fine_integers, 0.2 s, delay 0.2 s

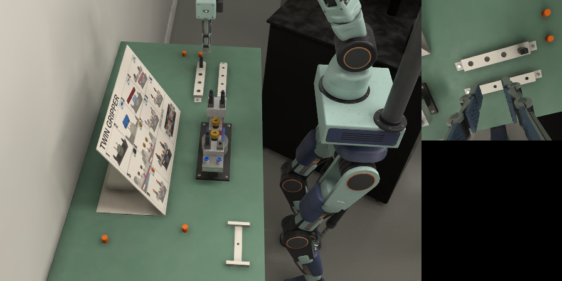R 454 -195 175, -1 0 -100, 1 -100 0, 34. Base. Camera 360 1154 1144, 4 -69 -73, -100 -7 1
45368,-19536,17524,-31371,-106,151,3389,0,0,0

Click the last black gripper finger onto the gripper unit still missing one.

47455,-26756,12927,-31410,-119,-31,3391,8,11,0
